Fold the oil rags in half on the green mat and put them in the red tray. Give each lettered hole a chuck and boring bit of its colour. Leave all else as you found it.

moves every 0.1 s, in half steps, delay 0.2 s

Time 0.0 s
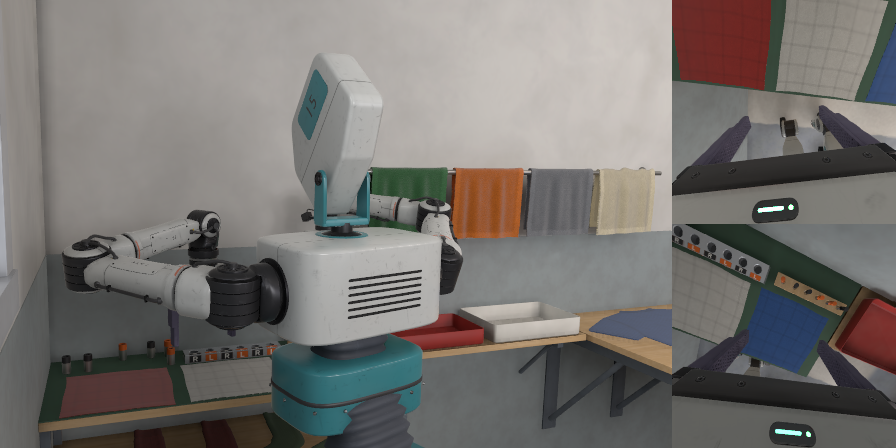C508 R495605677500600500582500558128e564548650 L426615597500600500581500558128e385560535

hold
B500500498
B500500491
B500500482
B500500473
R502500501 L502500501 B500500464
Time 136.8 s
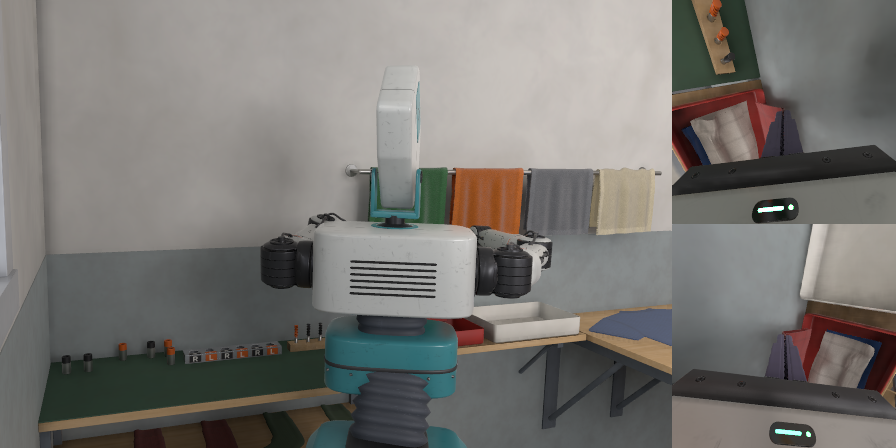C508 R594618754477574563526567430002e627567638 L542617734477574563474433570002e492560656

hold
hold
hold
hold
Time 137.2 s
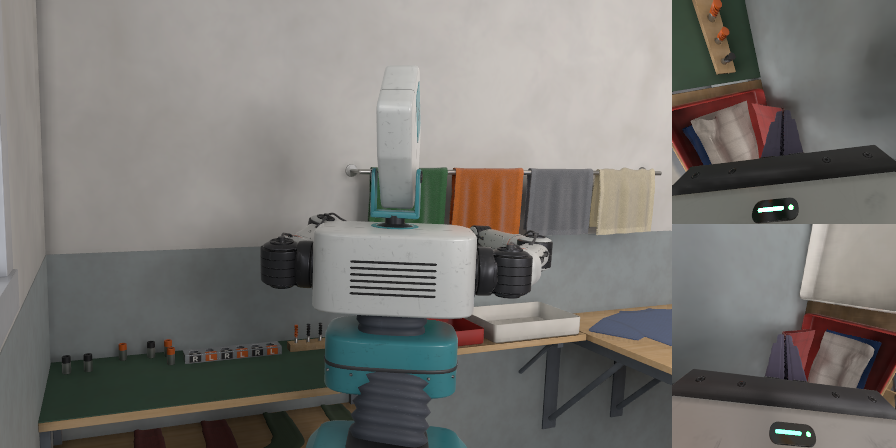C508 R594618754477574563526567430002e627567638 L542617734477574563474433570002e492560656

hold
hold
R499508504 L499510504
R497518507 L497518507
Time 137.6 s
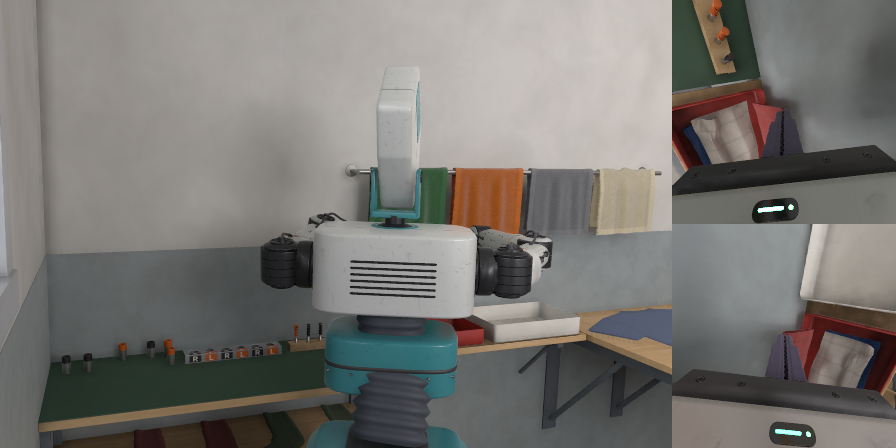C508 R594617754477575563526567430002e627567638 L542617734477574563474433570002e492560656

R497522507 L497522507
R500522504 L498522506
R499520504502500501500 L497522501
R499520502 L498520499
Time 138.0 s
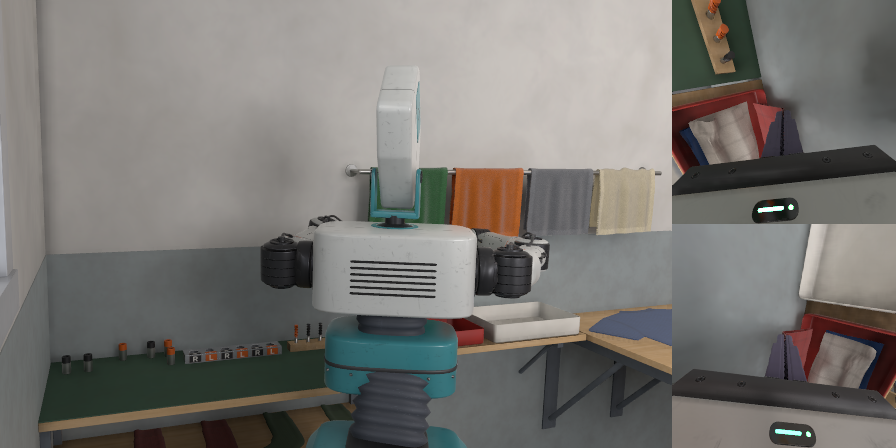C508 R594621755477575562526567430002e625569639 L542621735477575562474433570002e493561656

R503518493496502499500 L503518493496500499500
R506516483489502496500 L506516483491500496500
R510516474487500495500 L510516474487500495500
R510518468485500494500 L510518468485500494500
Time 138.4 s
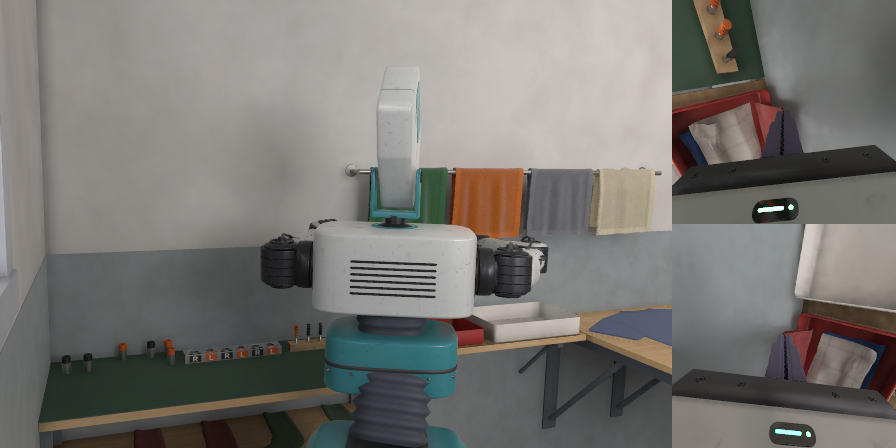C508 R594625755477574562526567430002e625571639 L541625735477575562474433570002e493564656

R513520466484500496500 L510518468485500494500
R511520470484498496500 L510520469485498494500
R511522470485498494500 L511522470484500496500
R511524470485500494500 L511524470484500496500
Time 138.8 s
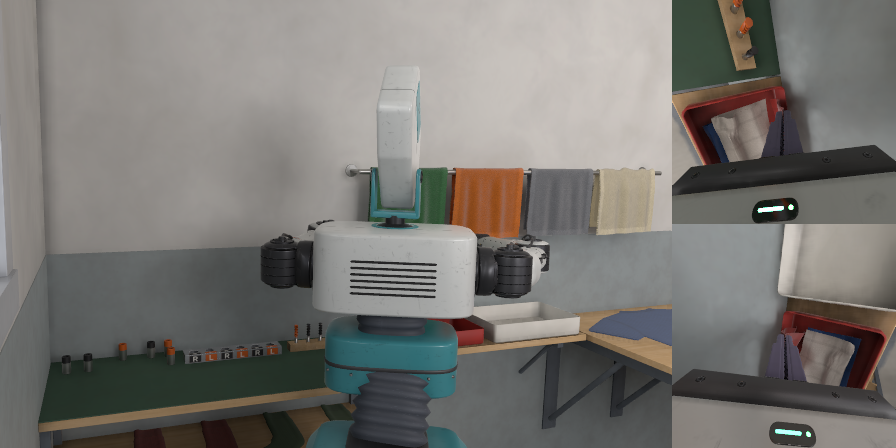C508 R596629748480582553528557423002e626570639 L544629729481582554471443577002e492564657

R511522472485500494500 L511524472485500494500
R510524474487500495500 L508524473487500495500
R507524475489500496500 L507524475487500495500
R507526475487500495500 L509524478489500496500
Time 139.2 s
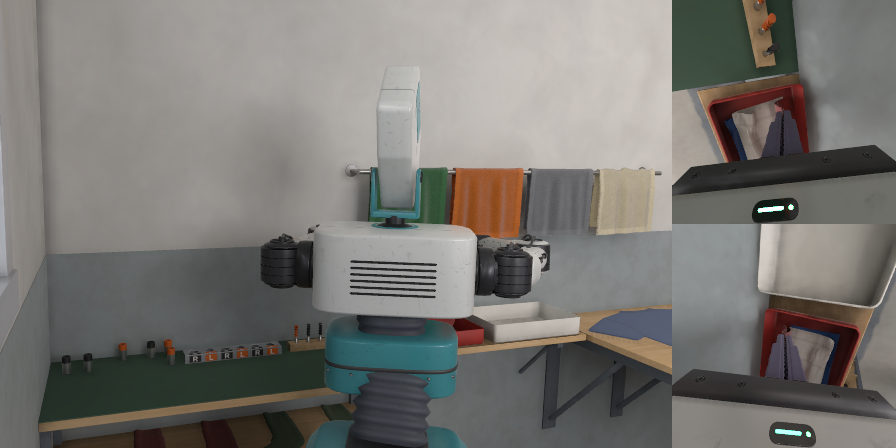C508 R599634741483588544531547417002e625570639 L547634722484588544469453583002e492567657

R509524478487500495500 L508524479489500496500
R508524479489500496500 L508524479489500496500
R507522481493500497500 L507522481493500497500
R505520482494500498500 L507520481494500498500
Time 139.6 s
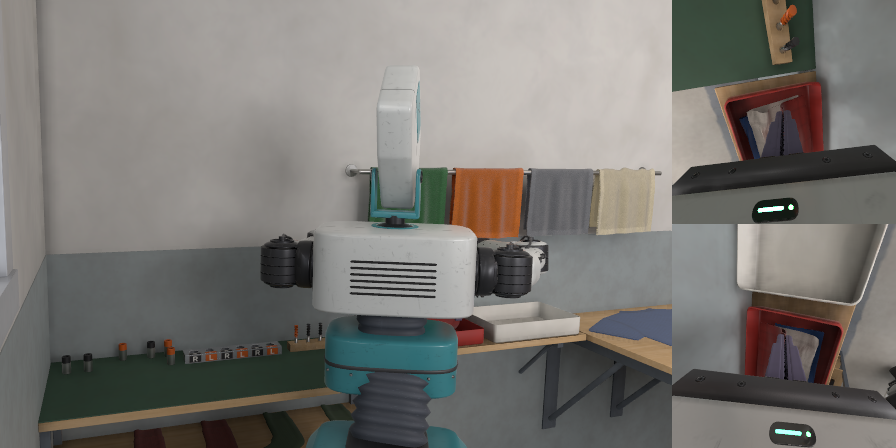C508 R601639736486592536532538413002e625570639 L548639717487592536468462587002e492569657

R506518485496500499500 L505518482494500498500
R505518487496500499500 L504516484
R505516487496500499500e505496498 L504516489496500499500
R504512489496500499500 L504514491496500500500
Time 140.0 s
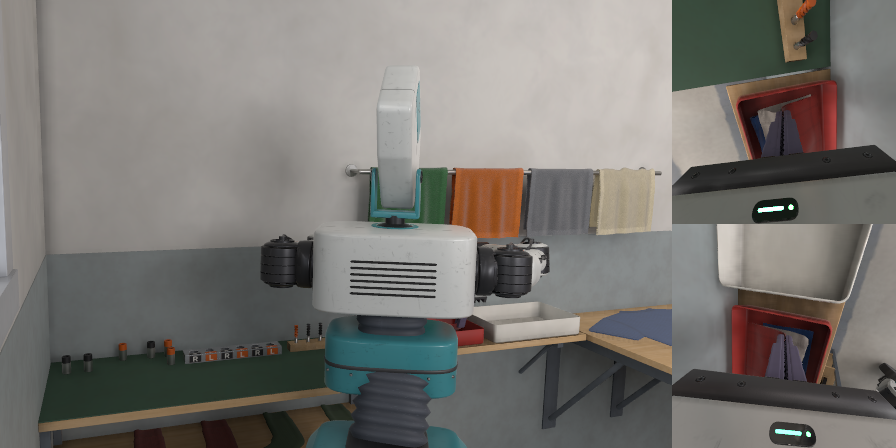C508 R602644732488594531533534412002e626572638 L550644713489594531467467588002e492571656

R502506494 L503508493
hold
hold
hold
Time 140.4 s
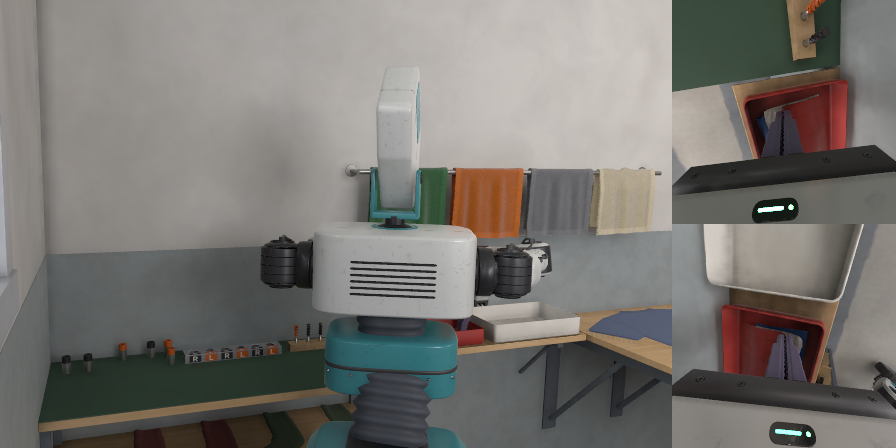C508 R603646730489595529533531411002e627571638 L551647711489595529467469589002e492573656

hold
R501496496498500499517 L501496496498500499517
R504494491496500499521 L503494493496500499521
R506492485494500498500 L506492485494500498500
R507492481493500497523 L506492479493500497523
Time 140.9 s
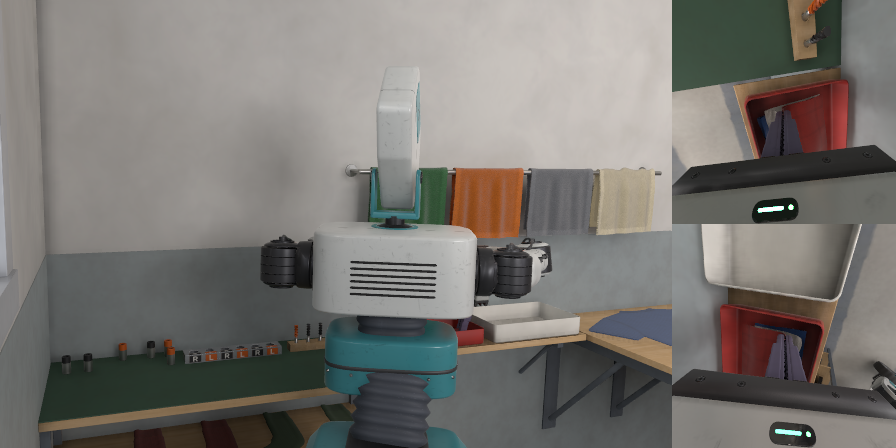C508 R603646730489595529533531411002e627571638 L551647710489595529467469589002e492573656

R506488483493500497500 L505488482494500498500
R503482486494500498510 L504482489496500499500
R502476490 L505476491496500499500
R503474493496500499500 L504472491496500499503
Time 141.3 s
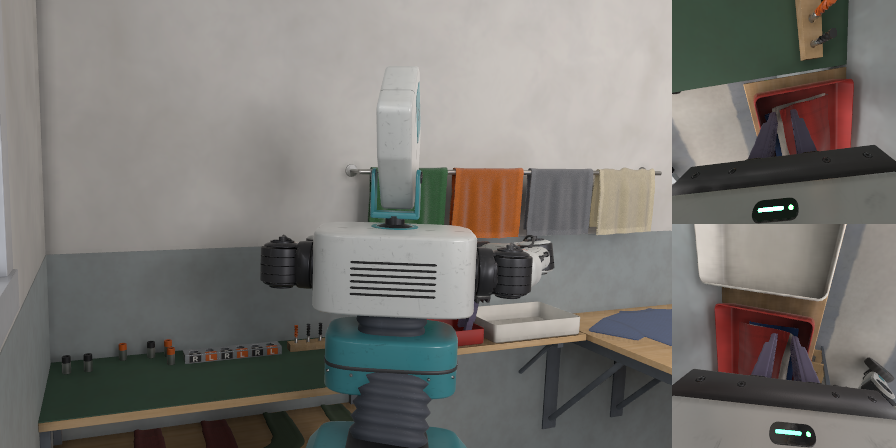C508 R604644726491597524533526409025e628569638 L552645707491596525467474590025e491572657

R503472493 L504472491496500499500
R502472490496500499503 L504472491496500499500
R502472488 L502474488
R501474487 L499476487498500499503
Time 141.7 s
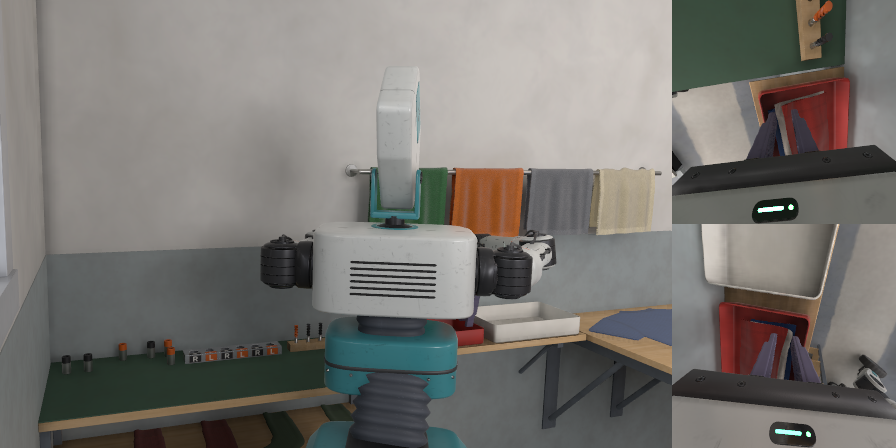C508 R605638724492597522534523409030e629566637 L553638705492597522466477591028e491569657

R499476485 L497476486
R498478484 L495476485
R496480483497500501500 L496480483
R494482483497500501503 L494482483
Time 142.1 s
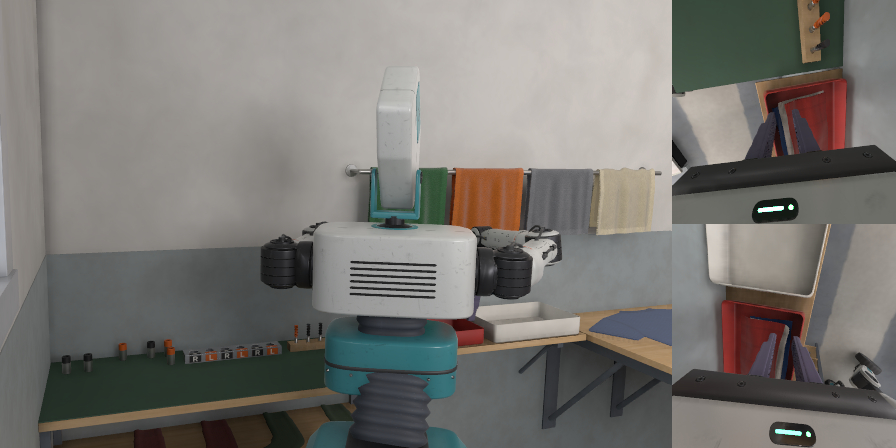C508 R605632721493597521534522409030e632563635 L553632702493598521466478591031e489566657

R493482484 L493484484
R493484484498500499504 L495484485498500499503
R495488485 L495486485
R496490488 L494490487
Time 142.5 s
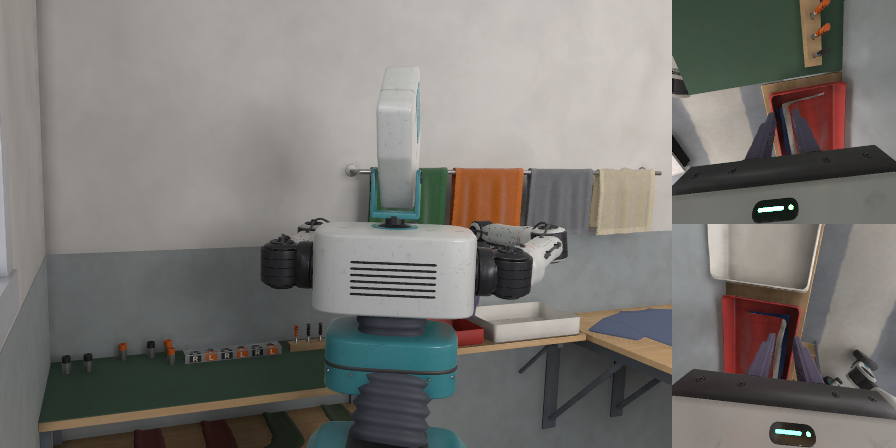C508 R604628718492598520534522408034e634561633 L552628698493598521466478591031e486564658

R498494493
L501498498
hold
hold
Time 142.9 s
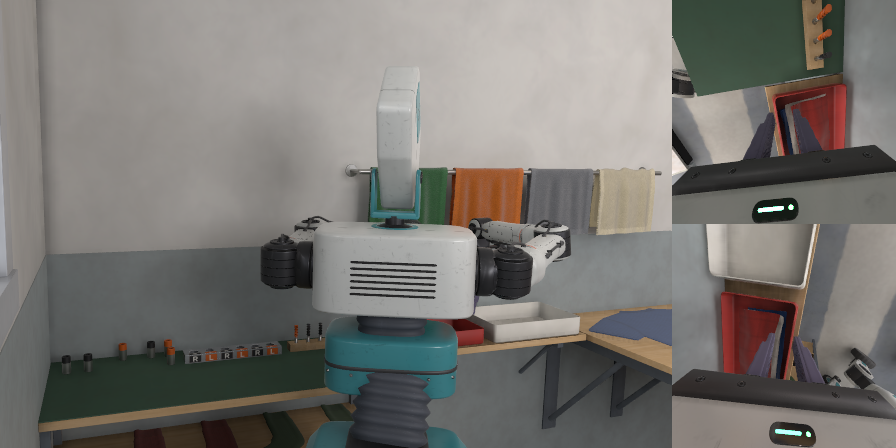C508 R603626715492598520534521408034e636559632 L551626696493598520466479592034e484563658

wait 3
R500498489 L492500499499506502500
R500496477500502500500 L482500497499514504500
R501494470 L476498495500518504500
R501496470498502499500 L475498497500518504500
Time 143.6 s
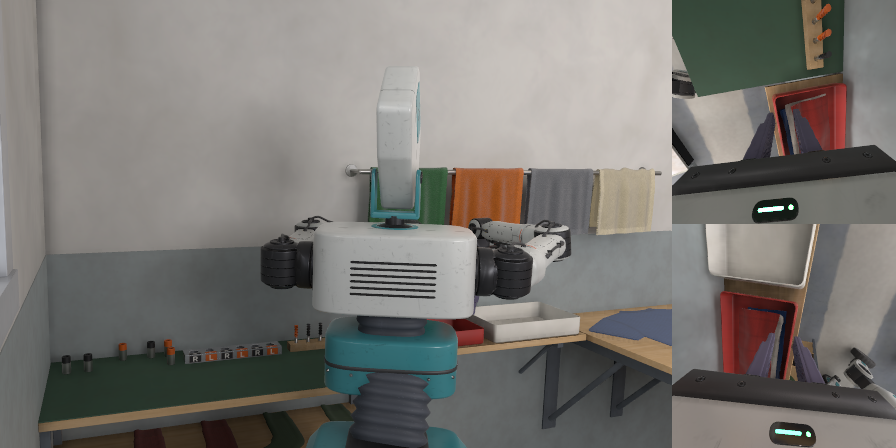C508 R603626714492598519534521408034e636559632 L550626696493598520468479592034e484563658

R501496468499504497500 L473500498498520506500
R500496466 L471500497498522506500
R500494461498504499500 L470498495500522506500
R501492460 L468498494500524506500
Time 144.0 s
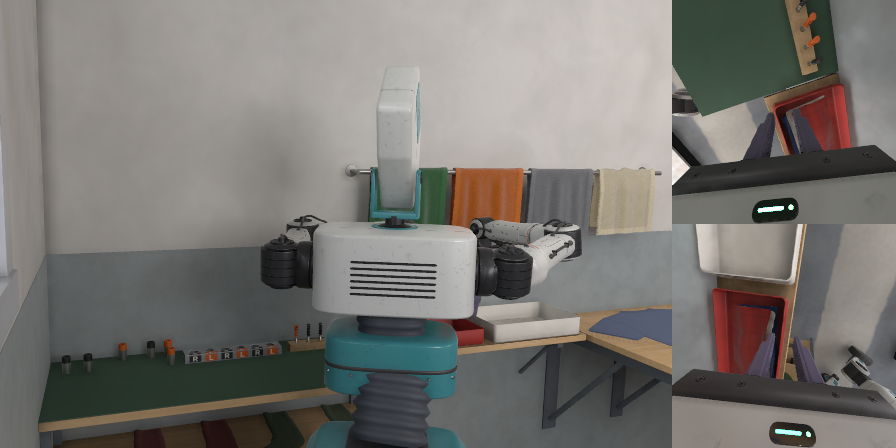C508 R603625709493598519532520408034e641558628 L546626695493598521480478595034e478562659

R501492458498504499500 L465498495499526508500
R499494457498504499500 L465498497499526508500
R500494455498504499500 L464498495499528508500
R503492454498504499500 L462500494499528508500
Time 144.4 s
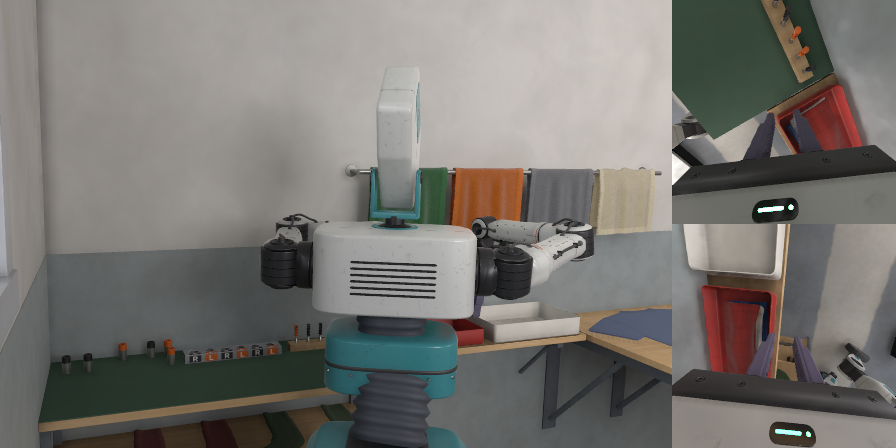C508 R604624699495598519529520406034e647557622 L538626694492597522502478598034e471561659

R502492451498504499500 L462500494499530508500
R500494451498504499500 L461498496499530508500
R500492451496504499500 L459498495499530508500
R500492449496504499500e516490474 L459498495497530507500
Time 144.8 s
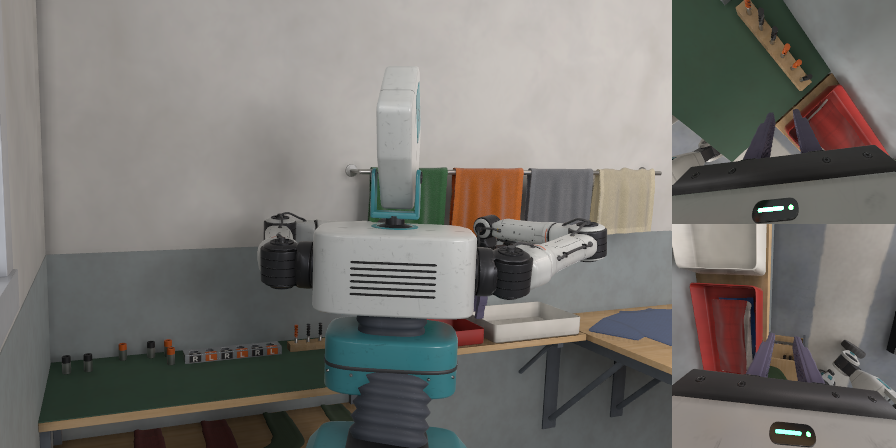C508 R604622689497598519526519405034e652556616 L529626693491597524525479595034e463561659

R500492449498506499500e518490470 L459498495497532507500
R500492449498506499500 L459498495499532508500
R501494447496504499500 L459498495499530508500
R502492449496504499500 L459498495499530508500
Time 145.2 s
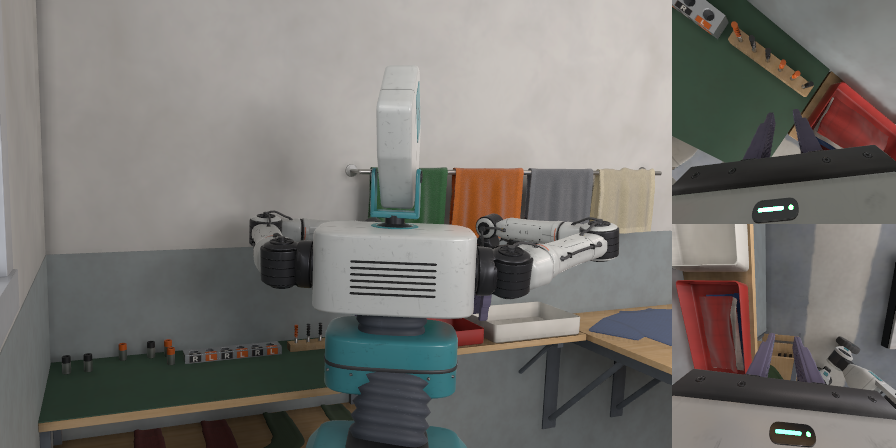C508 R604621679498598518524518404034e656555610 L522625692491597525545482588034e453560657

R502492451498504499500 L460498493499532508500
R500492451498504499500 L460498493499530508500
R500492451498504499500 L462498494499528508500
R502492451498504499500 L463500496499528508500
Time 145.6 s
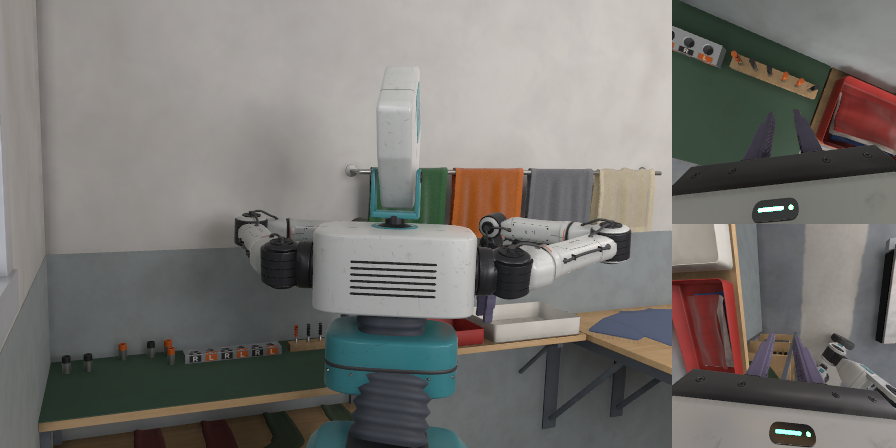C508 R605619666500599517520516403034e660555604 L511625690492596527568486572034e444559654

R503494454498504499500 L463500496499528508500
R499494457498504499500 L464498495499528508500
R499494457496504499500 L465498495499526508500
R501494460496504499500 L467498496500524506500
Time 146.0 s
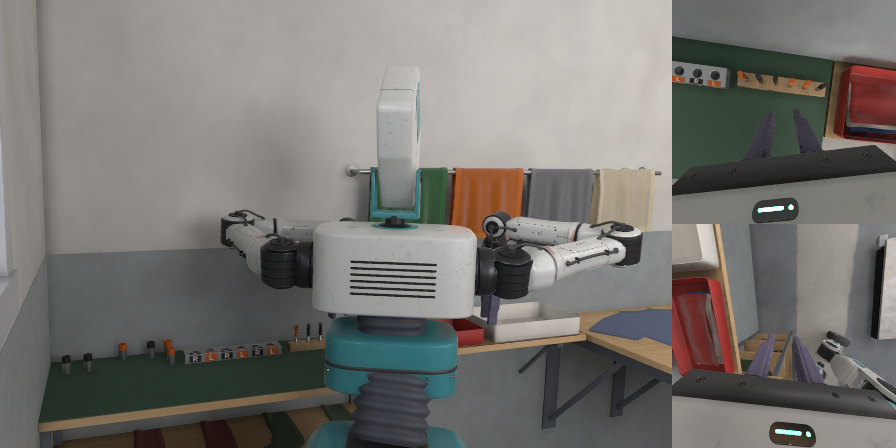C508 R605617655501599516517516403034e663555597 L503624689492596528583491555034e436559650

R502494462498504499500 L472500496500524506500
R501494464498504499500e506494479 L472500496500522506500
R500496466 L474498496498520506500
R501496470498502499500 L475498497498518506500
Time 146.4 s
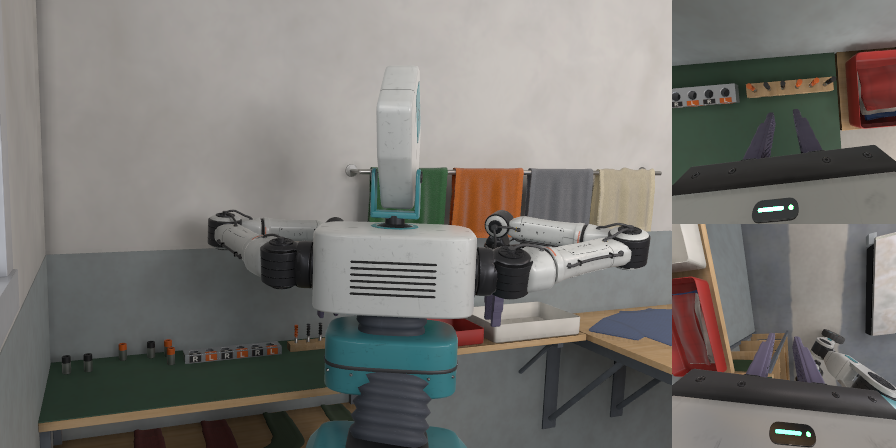C508 R605616647502599515514514402034e664556593 L496624688493595529592495540034e429558646

R500496472498504499500 L478500496500518504500
R500496477 L482500497500514504500
R501498485 L488498498499508502500
hold
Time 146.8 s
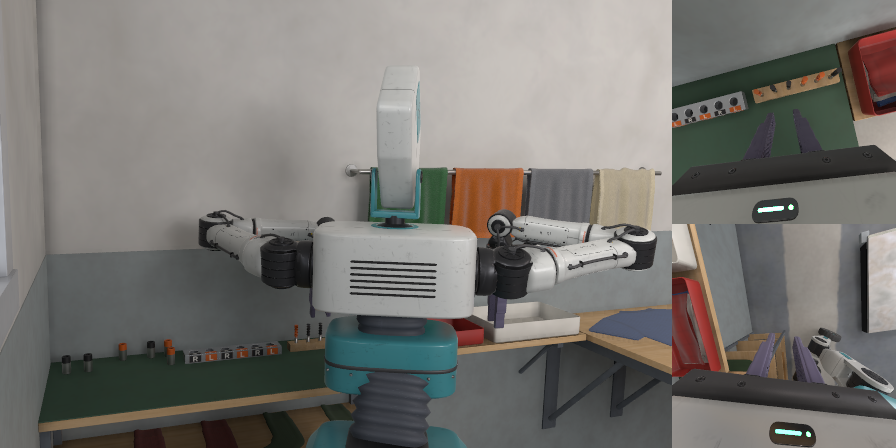C508 R605615640503599514512514402034e666555589 L491624687493595529597499525034e423558642

R500500500
hold
hold
hold
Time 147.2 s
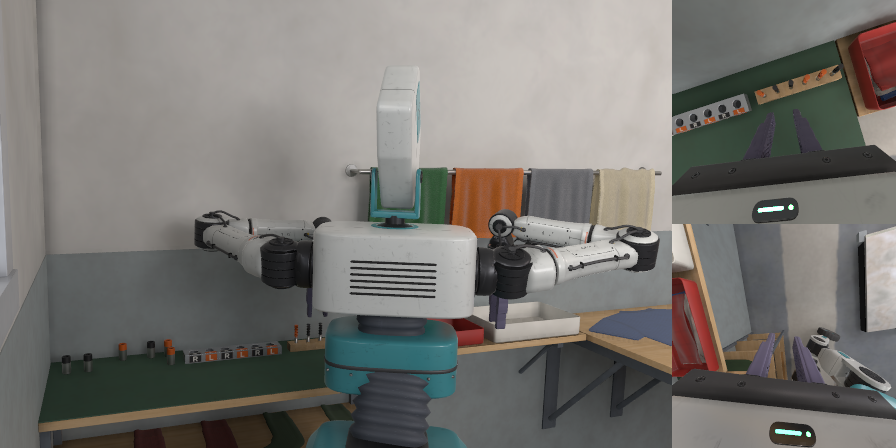C508 R606614638503599514511513402034e666556587 L489624686494595530598500519034e422559641

B500500503
B500500513
B500500526
R497500501 L497502501 B500500539
B500500550
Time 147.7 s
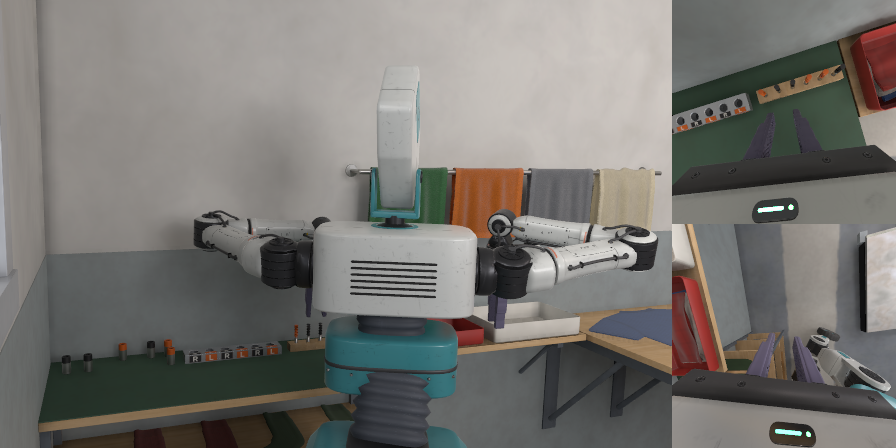C508 R604614639503599514513513402034e666556590 L487624686493595530598500521034e421558640

L498500499 B500500560
B500500567
B500500571
L498500499 B500500573
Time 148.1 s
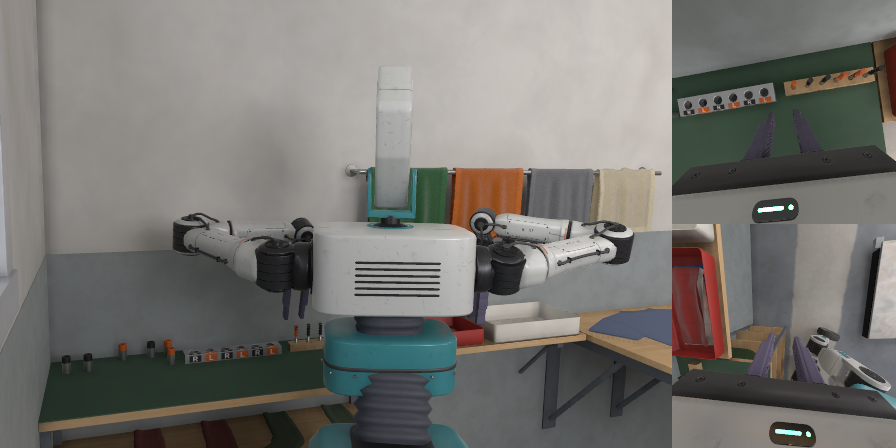C508 R592614649501599514527513405034e660555610 L469624678489595528593500535034e411559623

R497500501 B500500572
B500500569
R500500500 B500500564
L502500501 B500500556
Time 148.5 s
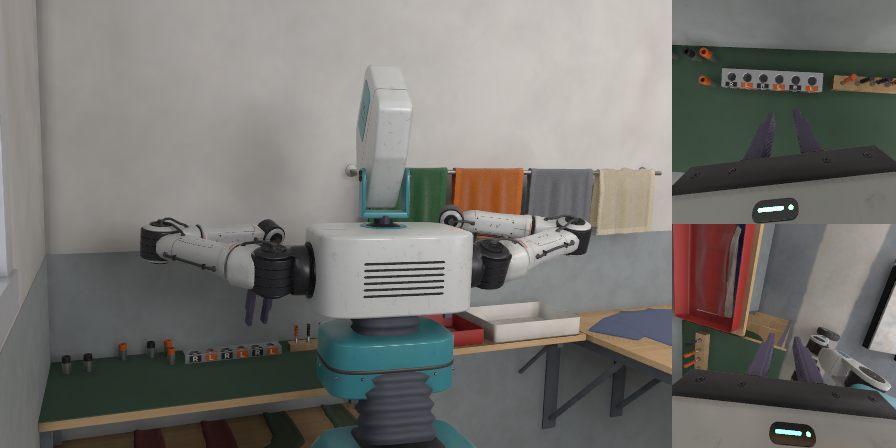C508 R571614661498599514548513413034e646555638 L445624662483595525583500555034e400559594

B500500545
R502500501 B500500533
L502500501 B500500520
R503500499
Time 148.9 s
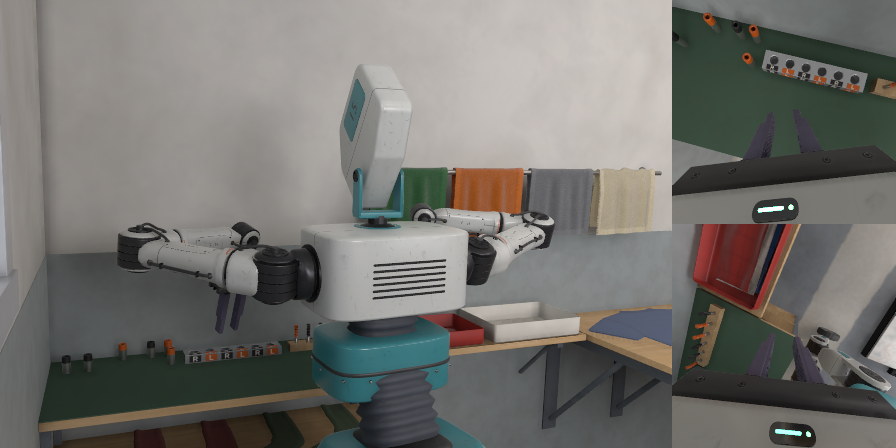C508 R553614666496599513562513423034e631555657 L429624645479595522572500569034e397559571

R503500499 L501500503
hold
hold
hold
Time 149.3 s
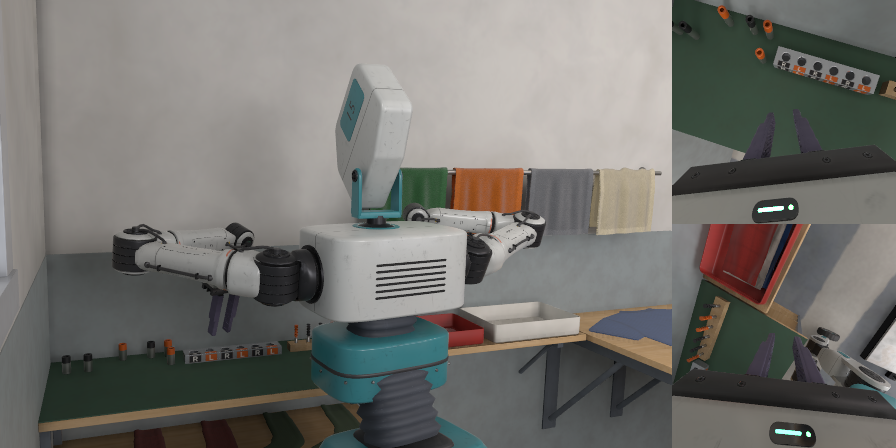C508 R550614667495599513565513425034e628556660 L426624642478595521570500572034e397559567

L489504506502502501500
L476508512504504501500
L468512516503506503500
L462514520503508503500
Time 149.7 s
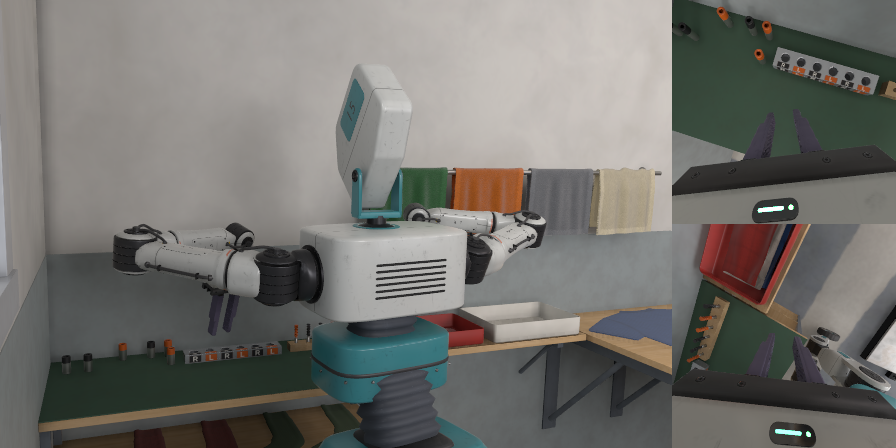C508 R550614667495599513565513425034e628556660 L425624643478595522570500571034e397559567

L460516521503508503500
L456516524505508504500
L454516525507508505500
L452516524507508505500
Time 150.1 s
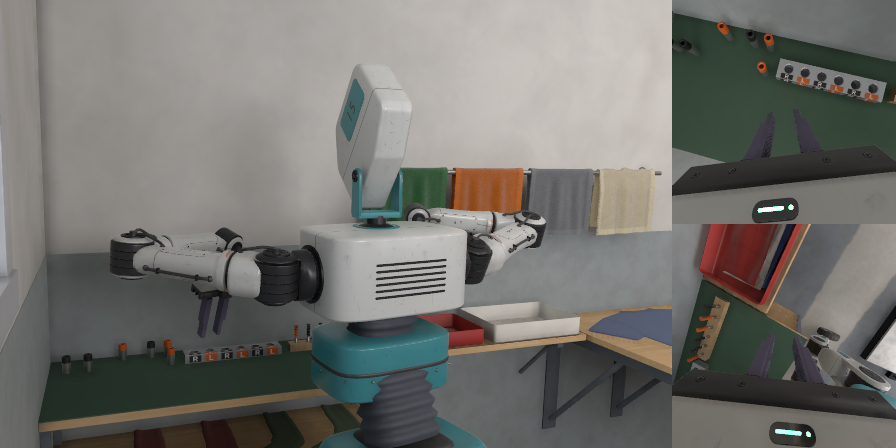C508 R550614667495599513565513425034e628556660 L417627647477594525574500567034e396561564

L451516526505510504500
L453518527505510504500
L454518525505508504500
L455514523507508505500
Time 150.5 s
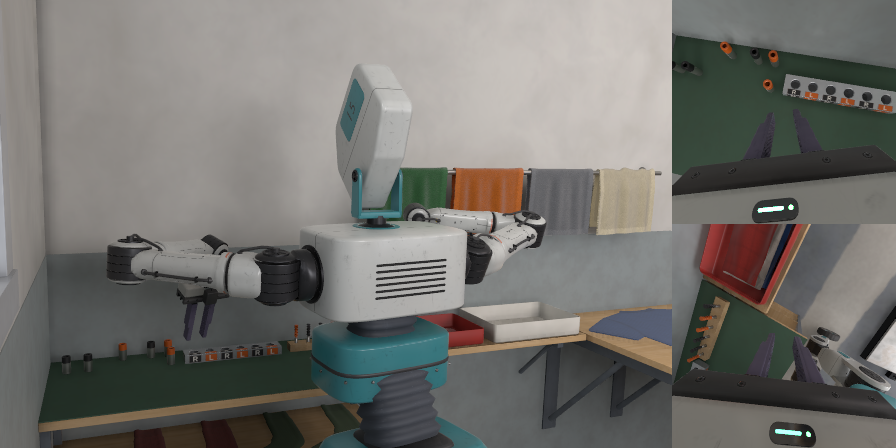C508 R550614667495599513565513425034e628556660 L408630651476592530578500563034e395563562

L460514521507508505500
L462514520505508504500
L468510518504506501500
L475508514504504501500
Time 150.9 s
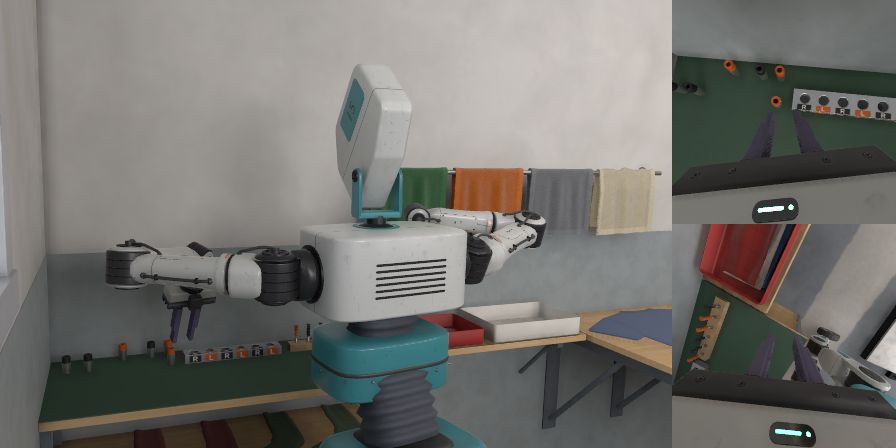C508 R550614667495599513565513425034e628556660 L397634657476590536582500557034e395566561

L486506508
hold
hold
L500498500500502500500
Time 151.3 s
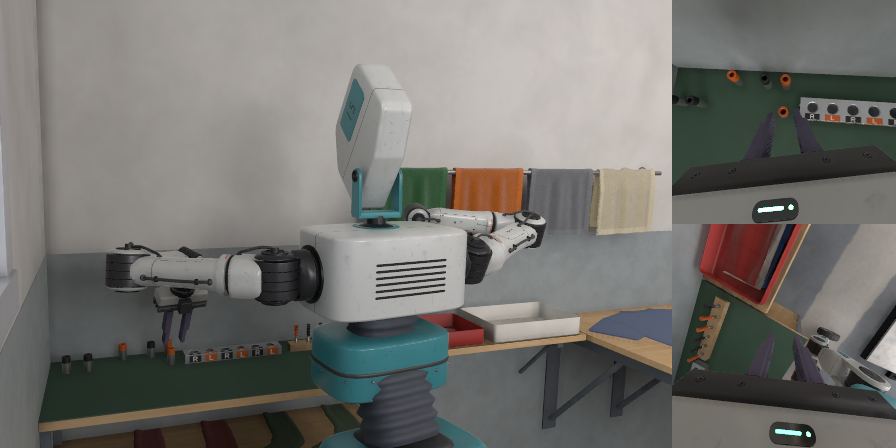C508 R550614667495599513565513425034e628556660 L391636660476589538584500554034e395567561

hold
hold
L499506502
L498512506
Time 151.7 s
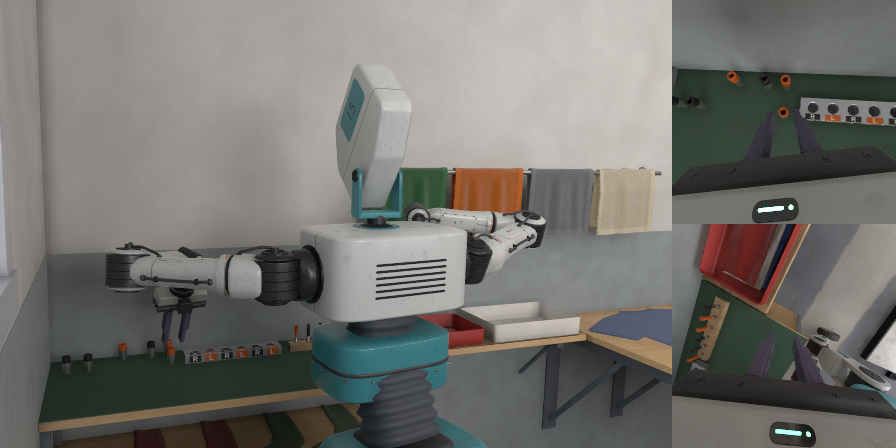C508 R550614667495599513565513425034e628556660 L391636660476589539585500553034e395567561

L495518507
L493520506
L493522506
L495522507499498502500
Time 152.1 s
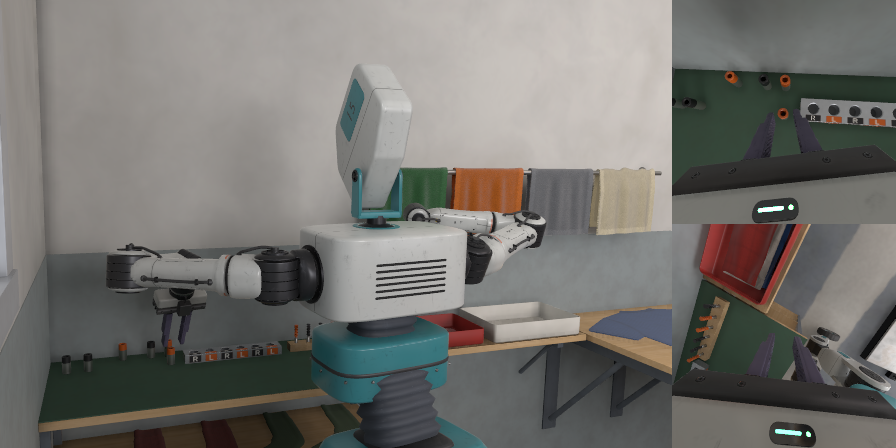C508 R550614667495599513565513425034e628556660 L391639661476589539585500553034e395568562

L495522509
L495520509
L493518506
L496514505
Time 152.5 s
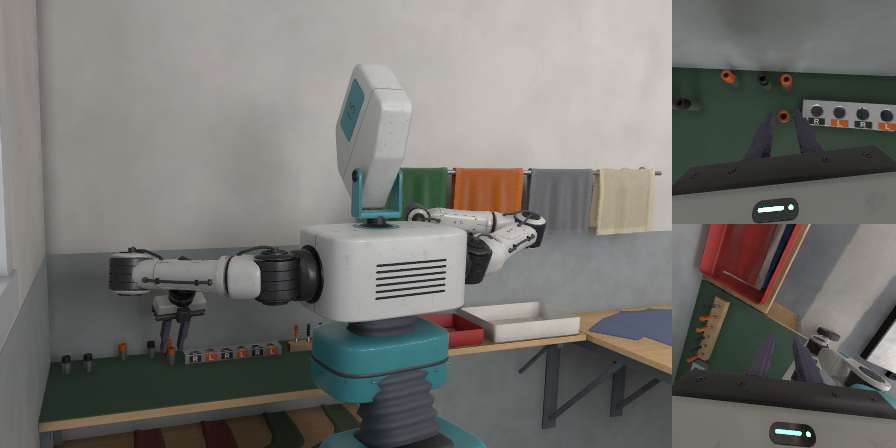C508 R550614667495599513565513425034e628556660 L390643663475589538584500554034e396570564

hold
hold
L500500500
hold
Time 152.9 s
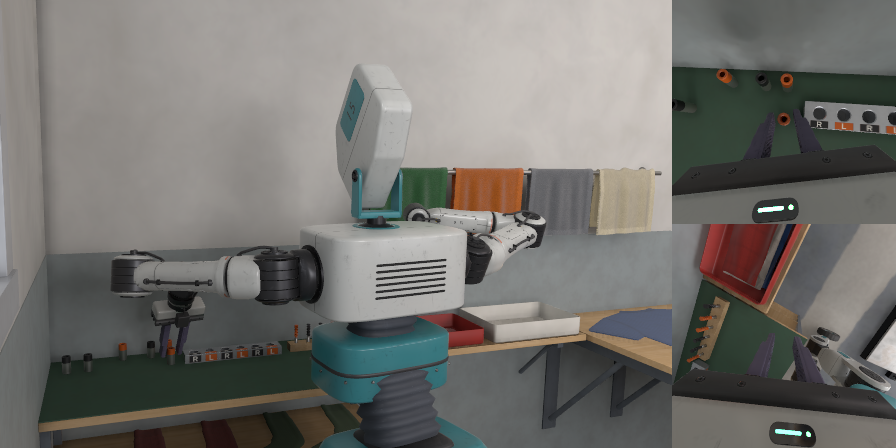C508 R550614667495599513565513425034e628556660 L389646664475589538584500554034e396571565

L498500499500500500466
hold
hold
hold
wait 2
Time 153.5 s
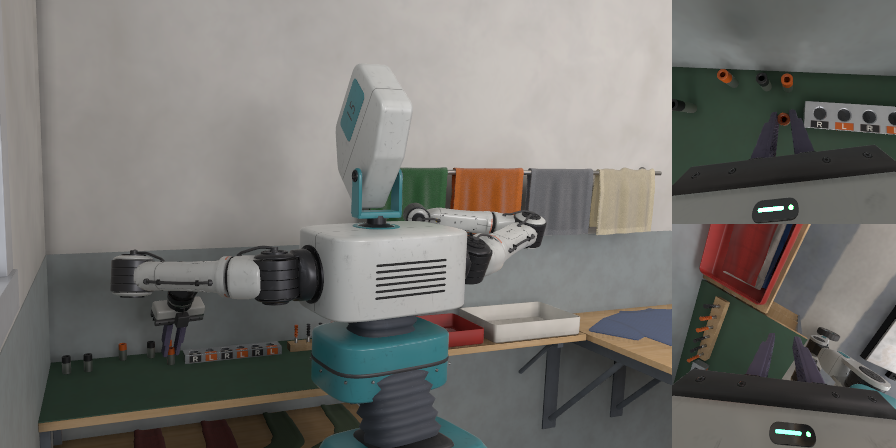C508 R550614667495599513565513425034e628556660 L388646664475589538584500554021e396571565

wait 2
L500484500
L502470501500502500500
L502464501e498478495
L504468501
L512472507500502500500
